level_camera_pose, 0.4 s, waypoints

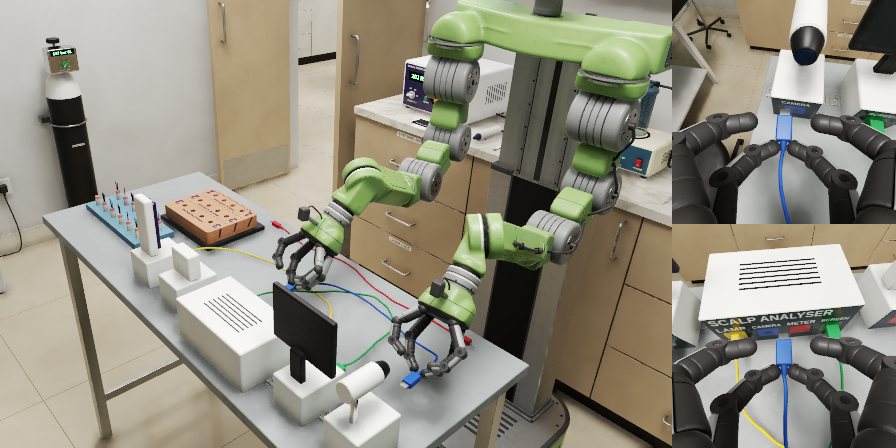R -73 686 1043, -57 70 -42, -60 -1 80, 44, tips 18 -30 131, 18 30 131, -18 11 144, -18 -11 144. L 154 685 789, -47 70 -55, -76 0 65, 44, tips 18 30 130, 18 -30 130, -18 -11 144, -18 11 144. Base. Camera 799, 1 47 88, 100 -3 0
R482672511443570458440499580044t500500500i500500500m500500500r500500500 L539671447453570445424500565044t500500500i500500500m500500500r500500500 B500500500

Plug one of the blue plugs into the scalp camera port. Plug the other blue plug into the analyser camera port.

R484682505447570452433500574044m500479489r500521490 L536682448449569450430500571044m500521489r500479489
